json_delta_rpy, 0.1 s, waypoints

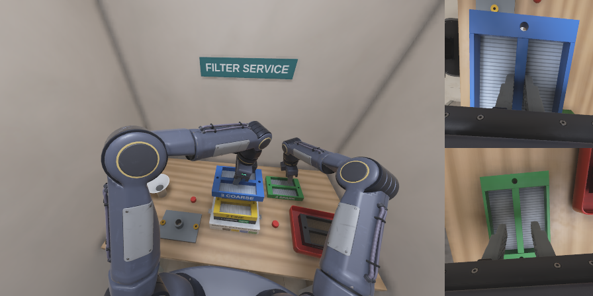R 605 -283 892, -1 -20 -98, -100 -1 1, 34. L 425 2 1063, 0 21 -98, 100 1 0, 13. Base. Camera 58 9 1539, 75 10 -65, 13 -99 0

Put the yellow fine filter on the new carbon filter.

{"right": {"position": {"x": 1.4, "y": -1.8, "z": -11.6}, "rotation": {"roll": -0.4, "pitch": -0.7, "yaw": -0.1}}, "left": {"position": {"x": -1.7, "y": -1.2, "z": -19.4}, "rotation": {"roll": -0.5, "pitch": -0.1, "yaw": 0.0}, "grip": 0.07}, "base": {"forward": -0.3, "left": -0.4, "turn_left": 0.0}}
